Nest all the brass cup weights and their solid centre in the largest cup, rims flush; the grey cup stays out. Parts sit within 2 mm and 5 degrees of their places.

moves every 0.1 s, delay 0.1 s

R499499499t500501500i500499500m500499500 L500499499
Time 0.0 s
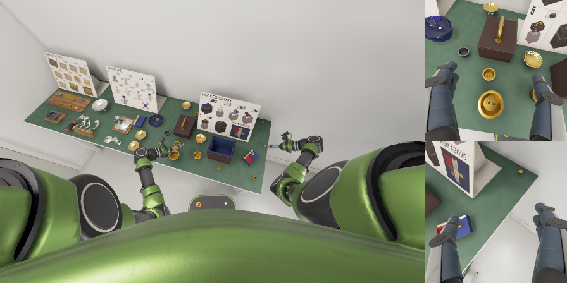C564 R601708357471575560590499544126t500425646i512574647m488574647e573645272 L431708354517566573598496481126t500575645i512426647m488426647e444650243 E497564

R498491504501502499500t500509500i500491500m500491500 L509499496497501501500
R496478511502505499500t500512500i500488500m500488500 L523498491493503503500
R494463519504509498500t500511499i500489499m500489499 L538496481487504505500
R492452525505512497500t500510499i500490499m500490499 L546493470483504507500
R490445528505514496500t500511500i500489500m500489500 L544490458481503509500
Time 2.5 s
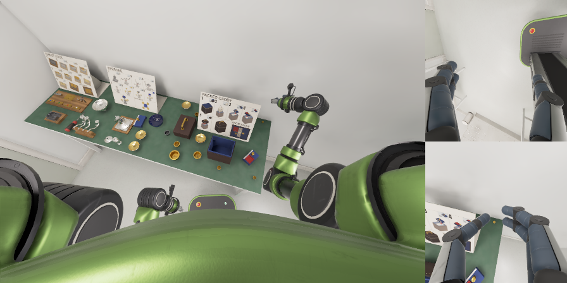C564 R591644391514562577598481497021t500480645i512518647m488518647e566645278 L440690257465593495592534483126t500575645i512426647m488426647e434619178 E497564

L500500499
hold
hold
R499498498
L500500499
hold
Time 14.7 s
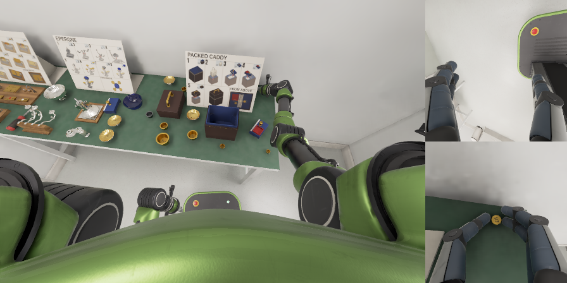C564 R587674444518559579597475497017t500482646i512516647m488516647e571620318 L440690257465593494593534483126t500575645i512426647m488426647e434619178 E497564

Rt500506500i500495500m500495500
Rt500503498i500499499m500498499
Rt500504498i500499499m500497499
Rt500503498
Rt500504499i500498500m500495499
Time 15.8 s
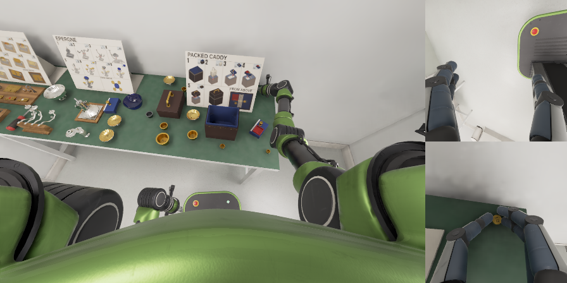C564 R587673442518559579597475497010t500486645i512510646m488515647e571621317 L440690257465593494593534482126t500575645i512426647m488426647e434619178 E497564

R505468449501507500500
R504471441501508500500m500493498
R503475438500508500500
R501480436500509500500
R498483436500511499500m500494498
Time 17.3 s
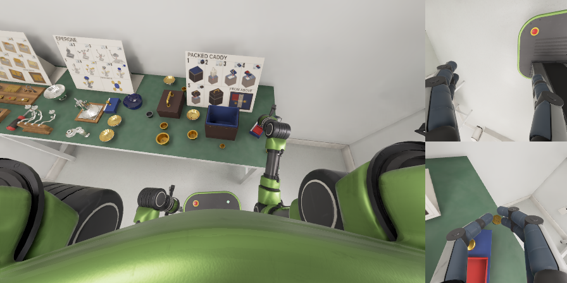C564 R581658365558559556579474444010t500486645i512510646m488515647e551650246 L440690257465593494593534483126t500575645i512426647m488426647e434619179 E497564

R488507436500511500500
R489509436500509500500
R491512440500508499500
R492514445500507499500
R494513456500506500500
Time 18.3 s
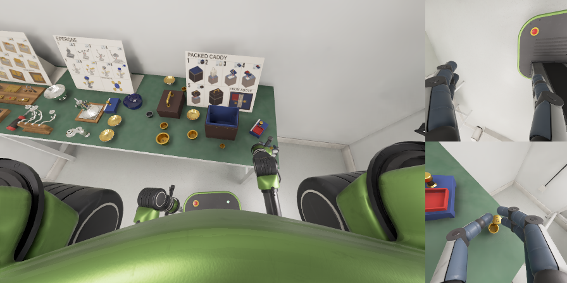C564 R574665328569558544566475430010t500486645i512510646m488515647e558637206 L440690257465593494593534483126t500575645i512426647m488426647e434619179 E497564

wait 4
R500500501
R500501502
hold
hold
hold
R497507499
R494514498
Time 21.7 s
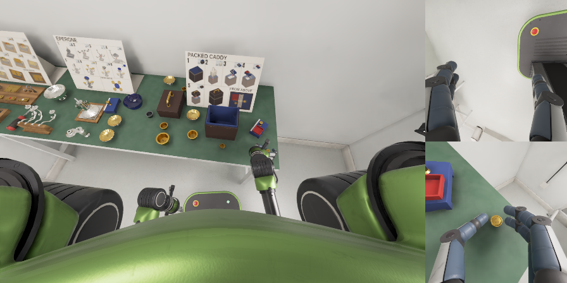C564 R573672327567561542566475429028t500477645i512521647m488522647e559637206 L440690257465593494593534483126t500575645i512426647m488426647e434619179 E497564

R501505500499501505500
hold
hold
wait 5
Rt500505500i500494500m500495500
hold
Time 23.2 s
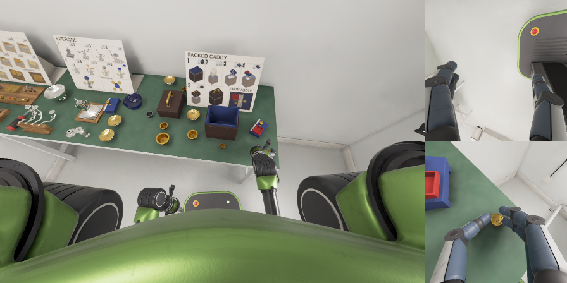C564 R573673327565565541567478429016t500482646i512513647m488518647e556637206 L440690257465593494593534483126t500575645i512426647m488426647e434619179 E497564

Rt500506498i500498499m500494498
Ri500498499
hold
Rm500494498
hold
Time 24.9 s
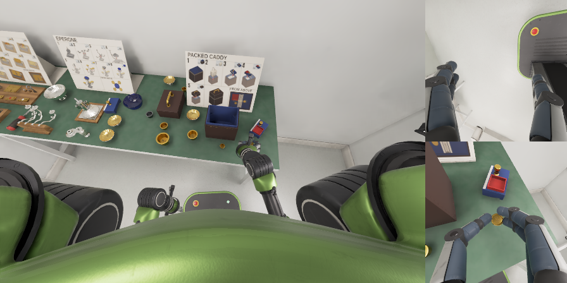C564 R545660331541565565591478465013t500484645i512510645m488518647e568638210 L440690257465593494593534483126t500575645i512426647m488426647e434619179 E497564

R457502504500477500500
R461503505500477500500
R464504505499478501500
R467505506499478501500
R469506506499478501500
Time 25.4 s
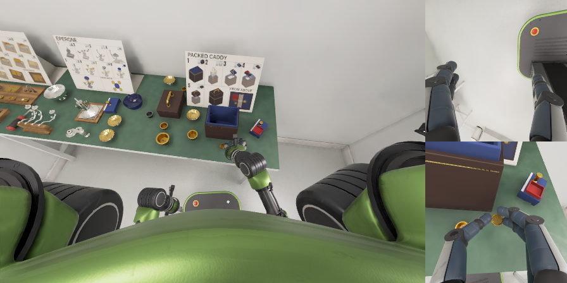C564 R527661333518565574597477496013t500484645i512510645m488518647e570641216 L440690257465593494593534483126t500575645i512426647m488426647e434619179 E497564

R471506506500479501500
R474507506500481500500
R477506505500484500500
R481506504500488500500
R487504503
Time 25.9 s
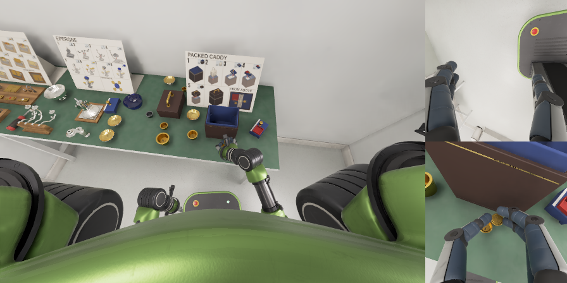C564 R514664336496565576594477525013t500484645i512510645m488518647e566643221 L440690257465593494593534483126t500575645i512426647m488426647e434619179 E497564

hold
hold
hold
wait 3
R501506495
R501512490t500503499m500493497
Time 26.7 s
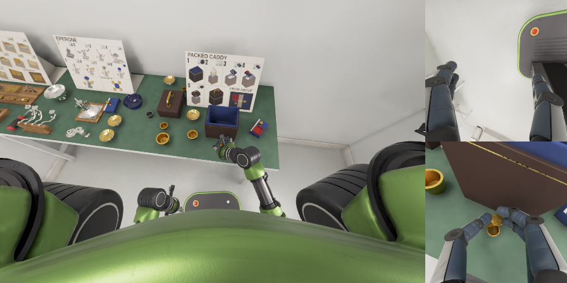C564 R511665336491565576593478530013t500484645i512510645m488518647e565644223 L440690257465593494593534483126t500575645i512426647m488426647e434619179 E497564

R501516488
R500515492
R500510496
R500506499
hold
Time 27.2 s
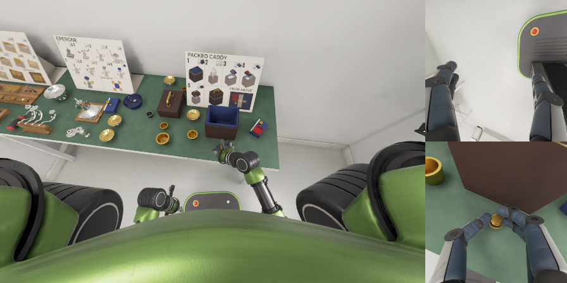C564 R511670333491565576593478530013t500484645i512510645m488517646e568642219 L440690257465593494593534483126t500575645i512426647m488426647e434619179 E497564

hold
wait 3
Rt500502499m500497499
Rt500501500m500499500
Rt500499500i500502500m500501500
Rt500497500i500503500m500503500
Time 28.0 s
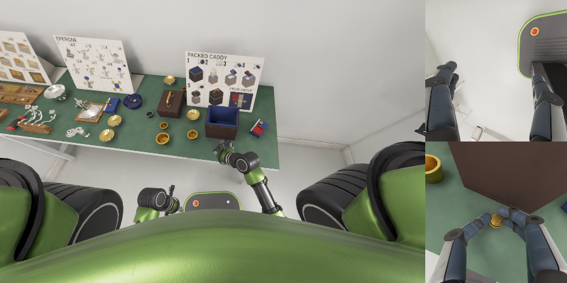C564 R511670333491565576593478530014t500483645i512510645m488518647e568642219 L440690257465593494593534483126t500575645i512426647m488426647e434619179 E497564

Rt500496500i500505500m500504500
Rt500492500i500511501m500507500
Ri500511501m500505500
Ri500509501
hold
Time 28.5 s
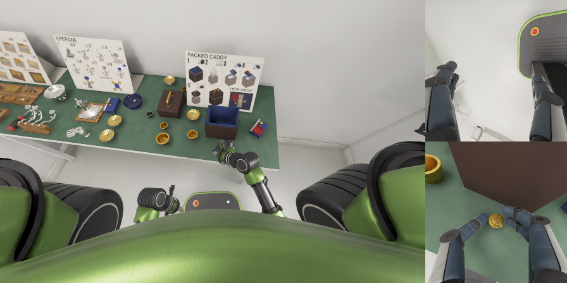C564 R511670333491565576593478530029t500476645i512520646m488524647e568642219 L440690257465593494593534483126t500575645i512426647m488426647e434619179 E497564

hold
R501501500
R501503501500500501500
R501505501i500501500
R501507501500501502500
R501506501
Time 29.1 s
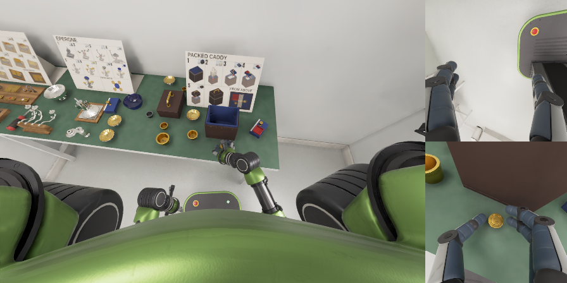C564 R511671333491565576593478530034t500474645i512524646m488525647e567642218 L440690257465593494593534483126t500575645i512426647m488426647e434619179 E497564

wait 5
R500500500
hold
hold
Rt500508500i500493500m500491500
Rt500511500i500489500m500488500
Rt500511500i500489500m500489500
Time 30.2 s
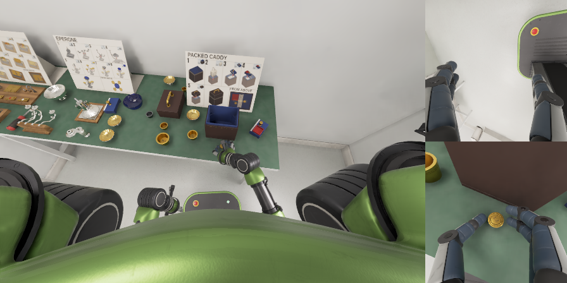C564 R511673333490565576593480529031t500476645i512524646m488524647e567642218 L440690257465593494593534483126t500575645i512426647m488426647e434619179 E497564

Rt500501499i500500499m500498499
Rt500503498i500501499m500495497
Rt500504497
Rt500507498i500497500m500492498
Rm500492498
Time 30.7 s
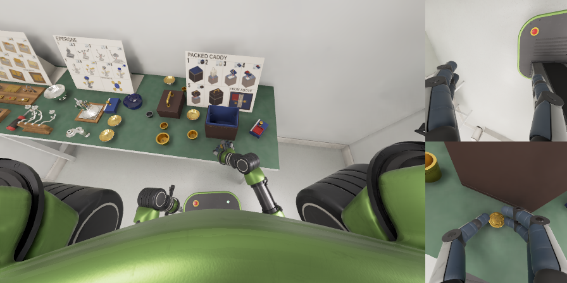C564 R511673333490565576593480529021t500480645i512517645m488520647e567642218 L440690257465593494593534483126t500575645i512426647m488426647e434619179 E497564

hold
hold
Rm500491497
hold
R501497500
R506485499500502500500
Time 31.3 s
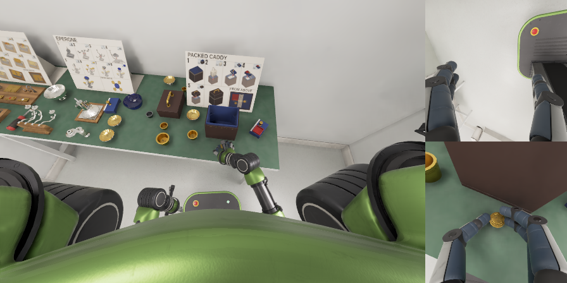C564 R511673333490565576593480529019t500481645i512514646m488520647e567642218 L440690257465593494593534483126t500575645i512426647m488426647e434619179 E497564

R514472497500505500500
R531467495500511500500
R547469494499516500500
R558478497499520500500
R562485503500522500500
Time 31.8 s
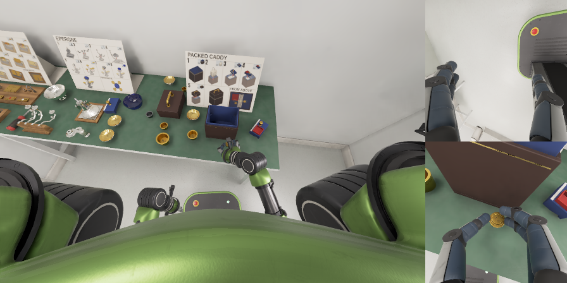C564 R520663332498565576596480520019t500481645i512514646m488520647e566640213 L440690257465593494593534483126t500575645i512426647m488426647e434619179 E497564

R562488514500522499500
R560486525500521499500
R552479536500518499500
R543472545500515499500
R531465551500512499500
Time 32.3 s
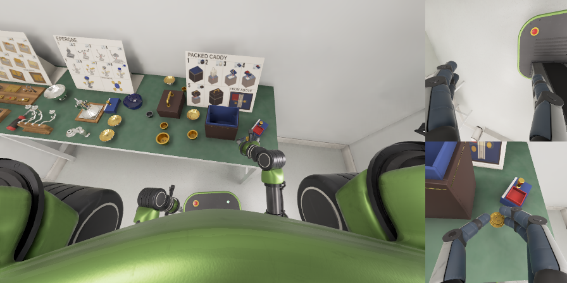C564 R546656338520565573598480491019t500481645i512514646m488520647e553641214 L440690257465593494593534483126t500575645i512426647m488426647e434619179 E497564

R522461554500510500500
R514459556500509500500
R509459557500510500500
R504460558500512500500
R501463558500515500500
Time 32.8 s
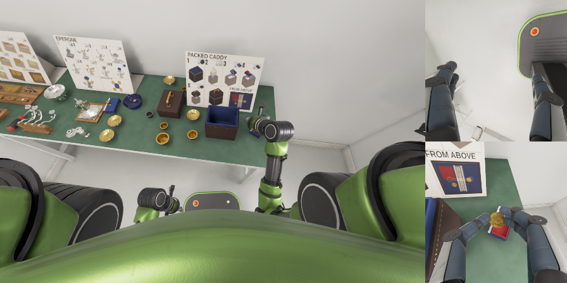C564 R555641360531565569595480476019t500481645i512514646m488520647e552650247 L440690257465593494593534483126t500575645i512426647m488426647e434619179 E497564

R498471551501516500500
R498479541501515499500
R498488524501510499500
hold
R500498502
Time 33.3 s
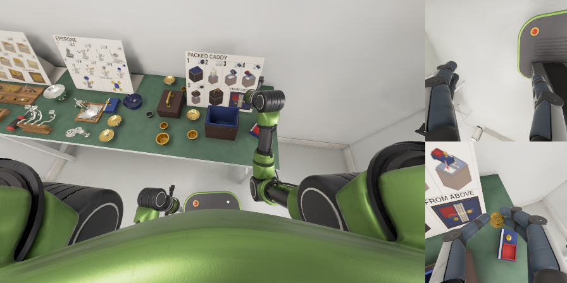C564 R556629380545565561588479457019t500481645i512514646m488520647e551647275 L440690257465593494593534482126t500575645i512426647m488426647e434619178 E497564

hold
hold
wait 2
R500499499
R500498498
hold
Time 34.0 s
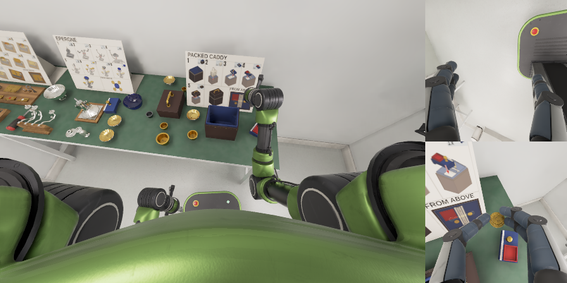C564 R556629381546565561587479456019t500481645i512514646m488520647e550647276 L440690257465593494593534483126t500575645i512426647m488426647e434619178 E497564

hold
hold
hold
B501503500
B501507500
B502513499
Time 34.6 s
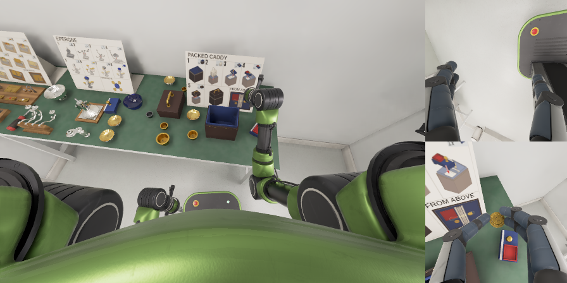C564 R556629381546565561587479456019t500481645i512514646m488520647e550647276 L440690257465593494592534483126t500575645i512426647m488426647e433619179 E497564

B504519499
B505525498
B506530498
B507535498
B508540498
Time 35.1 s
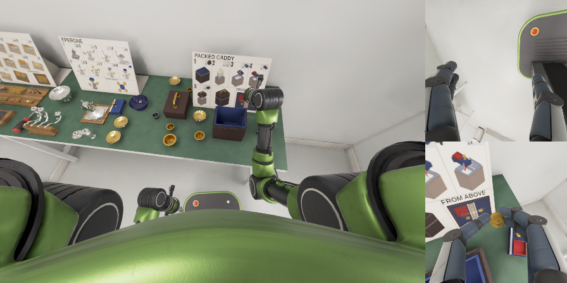C564 R556629381546565561587479456019t500481645i512514646m488520647e552647275 L440690257465593494592534483126t500575645i512426647m488426647e435619178 E497564

B509545497
B510550497
B511554497
B511558497
B512561496
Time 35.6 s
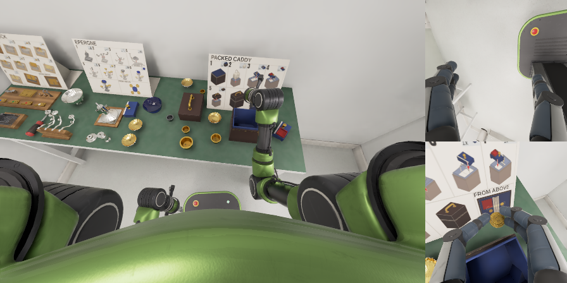C564 R556629381546565561587479456019t500481645i512514646m488520647e553647275 L440690257465593494592534483126t500575645i512426647m488426647e436619178 E497564

B513564496
B514567496
B514570496
B514572496
B515574496
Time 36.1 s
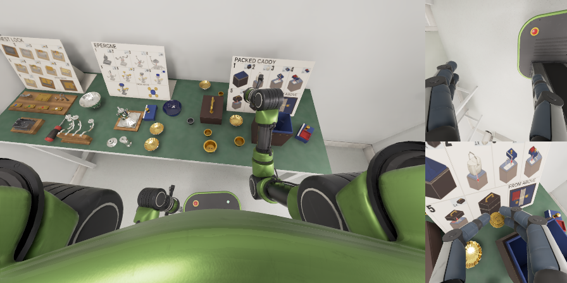C564 R556629381546565561587479456019t500481645i512514646m488520647e554647275 L440690257465593494593534483126t500575645i512426647m488426647e437619178 E497564

B515576496
B515576496
B515576495
B516576495
B515577495
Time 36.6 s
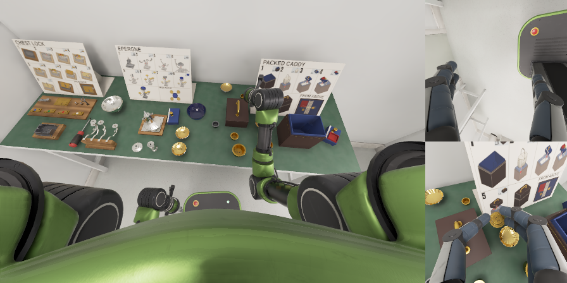C564 R556629381546564561587479456019t500481645i512514646m488520647e554647275 L440690257465593494593534483126t500575645i512426647m488426647e438619178 E497564

B515576496
B515574496
B515572496
B514570496
B513568496
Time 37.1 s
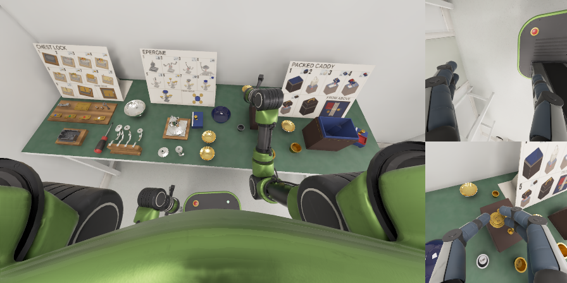C564 R556629381546564561587479456019t500481645i512514646m488520647e554647275 L441690257465593494593534483126t500575645i512426647m488426647e438619178 E497564

B513565496
B512562496
B512559497
B511555497
B510550497
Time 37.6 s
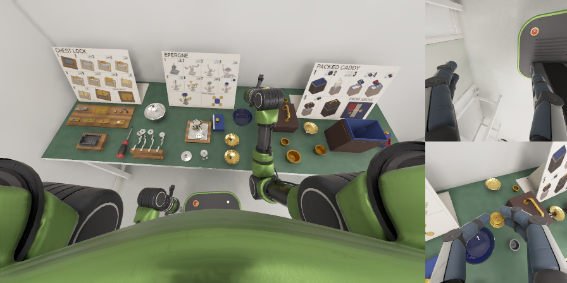C564 R556629381546564561587479456019t500481645i512514646m488520647e554647275 L441690257465594494593534483126t500575645i512426647m488426647e437619178 E497564

B509546497
B508541498
B507536498
B506531498
B505526498
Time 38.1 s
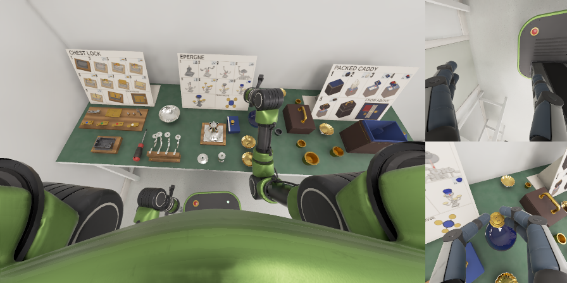C564 R556629381546564561587479456019t500481645i512514646m488520647e553647275 L441690257465594494593533483126t500575645i512426647m488426647e436619178 E498564

Rt500504499m500490497 B504520499
B503515499
B502509500
hold
hold
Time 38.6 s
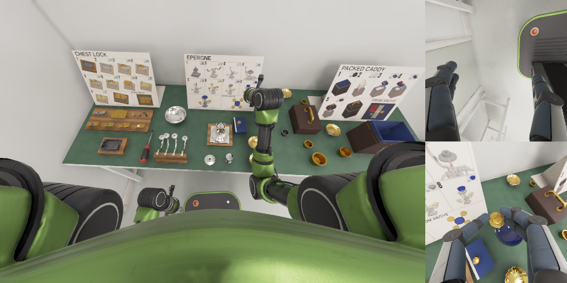C564 R556629381546564561587479456019t500481645i512514646m488520647e551647275 L441690257465594494593533483126t500575645i512426647m488426647e435619178 E498564

hold
hold
hold
hold
E490500
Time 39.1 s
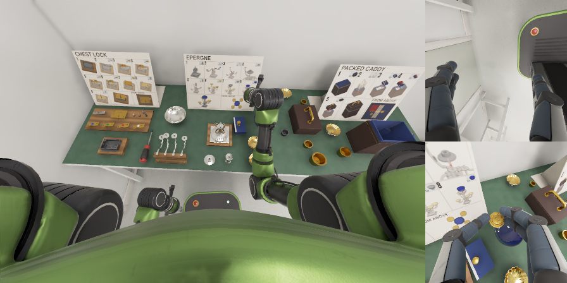C564 R556629381546565561587479456019t500481645i512514646m488520647e550647276 L440690257465593494593534483126t500575645i512426647m488426647e434619179 E497564

E465500
E436500
E417500
E421500
E445500
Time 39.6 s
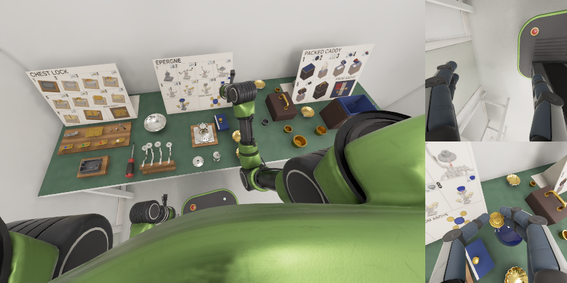C564 R519629391530565570595479479019t500481645i512514646m488520647e539647287 L437690242467593486594534506126t500575645i512426647m488426647e450619165 E483564

hold
hold
hold
hold
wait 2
R511504510500503500500
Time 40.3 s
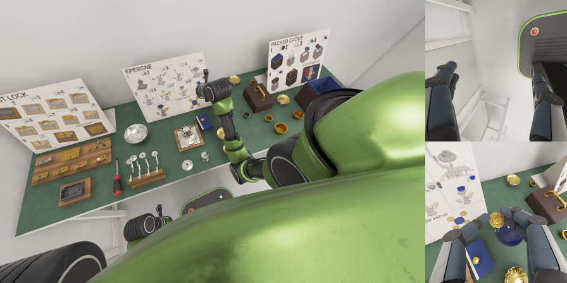C564 R497629392519565574598479493019t500481645i512514646m488520647e532647293 L437690233470593481592534519126t500575645i512426647m488426647e461619159 E475564

R522509522500506500500
R534515536500512500500
R540519543500517500500
R543522546500521500500
R545523547501522500500
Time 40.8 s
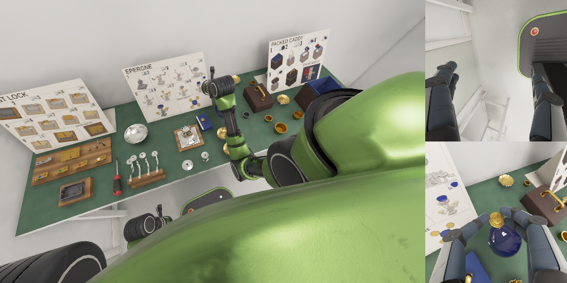C564 R506633402527565571596479482019t500481645i512514646m488520647e533646296 L437690233470593481592534519126t500575645i512426647m488426647e461619159 E475564

R545523546501522500500
R545523547501522500500
R545522547501522500500
R546522547500522500500
R546521547500522500500
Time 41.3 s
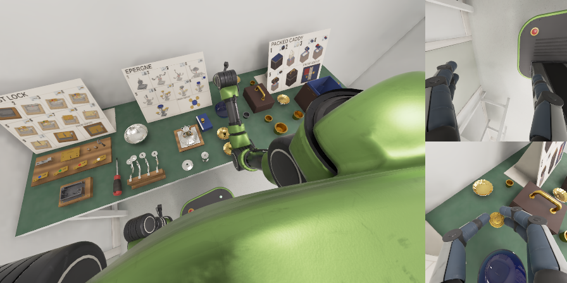C564 R525643422548565559585479452019t500481645i512514646m488520647e533643307 L437690233470593481592534519126t500575645i512426647m488426647e461619159 E475564

R546521547500522500500
R546522545501521500500
R546524543501521500500
R545525540501521500500
R542525536501519500500
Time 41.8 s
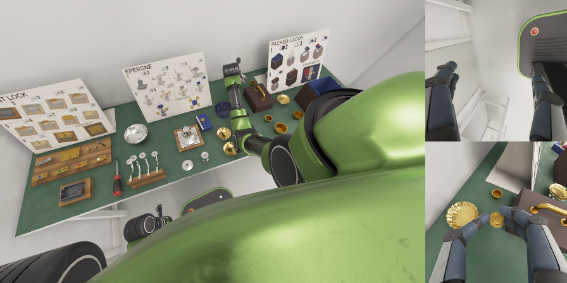C564 R545653441564565540566479428019t500481645i512514646m488520647e534634323 L437690233470593481592534519126t500575645i512426647m488426647e461619158 E475564

R533521529501515500500
R525517521501510500500
R514509512
R506503505501502500500
hold
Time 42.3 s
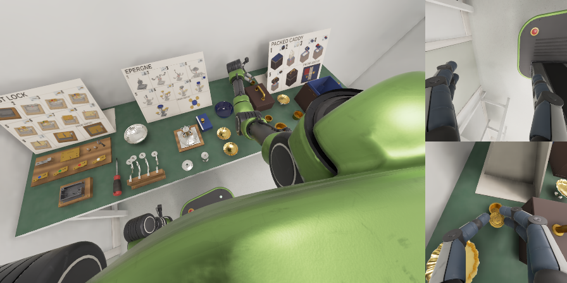C564 R559662453572565526549479415019t500481645i512514646m488520647e536623337 L437690233470593481592534519126t500575645i512426647m488426647e461619158 E475564

hold
hold
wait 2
R508503502
R516507504
R522511506
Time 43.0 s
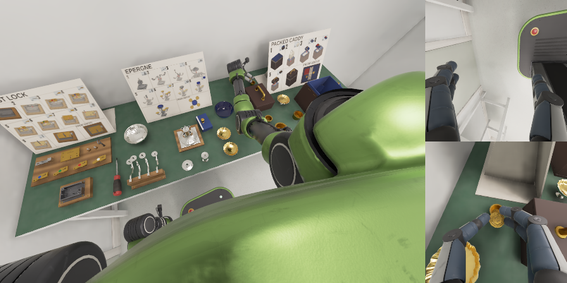C564 R560663453572565526549480415019t500481645i512514646m488520647e536622338 L437690233470593481592534519126t500575645i512426647m488426647e461619158 E475564

R521512506500500500500
R515513504
R508511502
R502508499
hold
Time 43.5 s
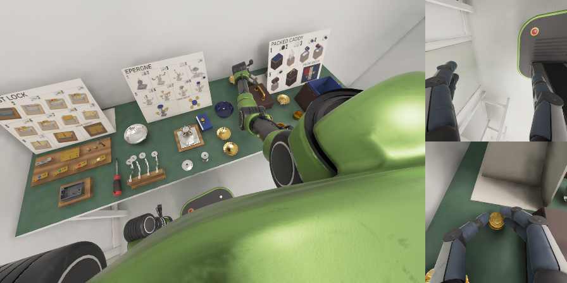C564 R567668456572565526549480415019t500481645i512514646m488520647e539620341 L437690233470593481592534519126t500575645i512426647m488426647e461619158 E475564

hold
R500499499
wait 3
Rt500504499m500493498
Rt500501500m500498500
Rt500499500i500501500m500501500
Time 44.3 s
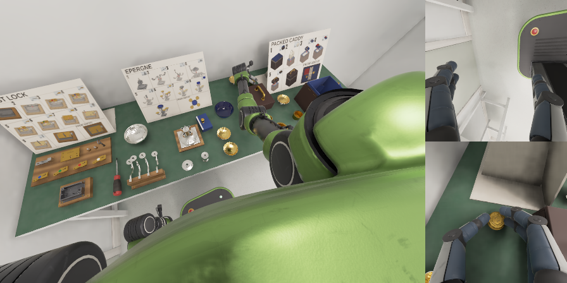C564 R567669456572565526549480415019t500481645i512514646m488520647e540620341 L437690233470593481592534519126t500575645i512426647m488426647e461619158 E475564

Rt500498500i500503500m500502500
Rt500497500i500504500m500503500
Rt500496500i500505500m500504500
Rt500492500i500511501m500508500
Ri500511501m500506500
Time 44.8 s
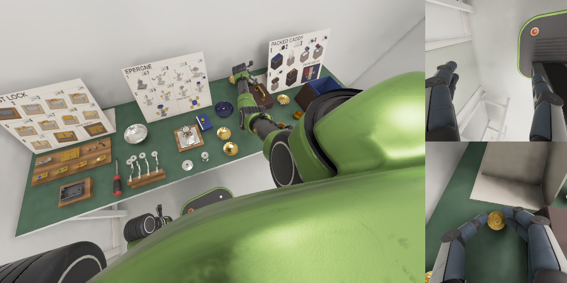C564 R567669456572565526549480415027t500477646i512518646m488523647e540620341 L437690233470593481592534519126t500575645i512426647m488426647e461619158 E475564

hold
Rm500501499
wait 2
Ri500501500
R500501498501501500500
R501503498502502500500
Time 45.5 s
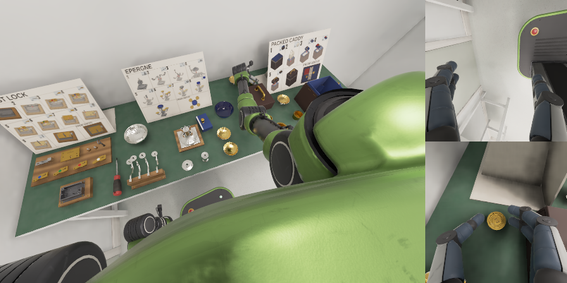C564 R567669456572565526549480415041t500470646i512528646m488529646e540620341 L437690233470593481592534519126t500575645i512426647m488426647e461619158 E475564

R501505498
R501505498502501500500
hold
hold
R500499499
